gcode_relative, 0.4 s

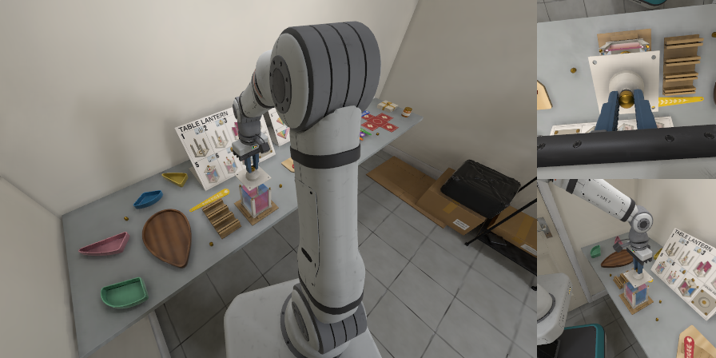R 531 58 227, 0 0 -100, -41 91 0, 19. Base. Head -14 47. Camera 1 131 736, 66 -17 -73, -24 -97 0

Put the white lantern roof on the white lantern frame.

G91 G1 X-7.4 Y-3.3 Z-27.6 A0.0 B0.0 C0.5 S12.8
